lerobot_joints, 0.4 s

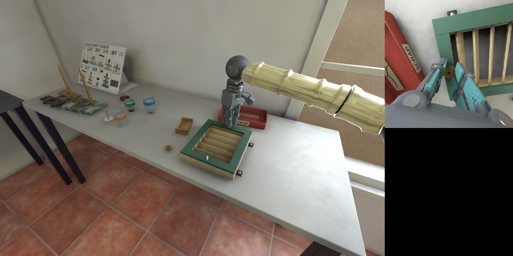R joints 99 27 91 90 98 95 -163, 792 -13 73, 0 1 -100, -72 69 0, 21. Torso joints 455. Base. Camera 136 17 499, 79 16 -59, 20 -98 0
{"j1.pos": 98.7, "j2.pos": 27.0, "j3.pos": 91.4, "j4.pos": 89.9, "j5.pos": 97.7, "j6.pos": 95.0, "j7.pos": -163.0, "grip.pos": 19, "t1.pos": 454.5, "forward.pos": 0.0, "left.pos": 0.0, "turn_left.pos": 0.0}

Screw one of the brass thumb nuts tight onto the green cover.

{"j1.pos": 98.4, "j2.pos": 27.2, "j3.pos": 91.0, "j4.pos": 90.3, "j5.pos": 97.1, "j6.pos": 94.2, "j7.pos": -161.3, "grip.pos": 12, "t1.pos": 454.6, "forward.pos": 0.0, "left.pos": 0.0, "turn_left.pos": 0.0}
